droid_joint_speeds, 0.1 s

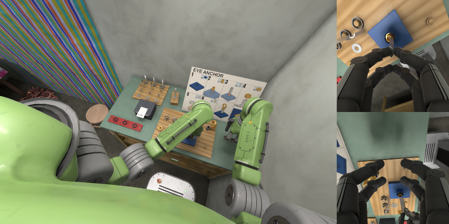R joints 2 -33 83 56 130 135 -49, 444 -207 182, -1 1 -100, -100 5 1, 27, tips 18 -22 147, 18 22 147, -18 22 147, -18 -21 147. L joints -35 -26 73 54 42 -128 132, 401 -7 143, 3 5 -100, -61 -79 -6, 0, tips 18 7 147, 18 -8 147, -18 -6 147, -18 6 147. Torso joints 820. Base. Camera 96 20 851, 48 16 -86, 32 -95 0

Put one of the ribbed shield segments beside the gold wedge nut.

[0.00, -0.01, 0.00, 0.01, 0.00, 0.00, 0.00, 0.78, 0.000, 0.000, 0.000, 0.000, 0.000, 0.000, 0.000, 0.000, 0.000, 0.000, 0.000, 0.000, -0.01, 0.06, -0.14, -0.03, -0.11, 0.18, -0.09, 1.00, 0.000, 0.000, 0.000, 0.000, 0.000, 0.000, 0.000, 0.000, 0.000, 0.000, 0.000, 0.000, 0.000, 0.000, 0.000, 0.00]
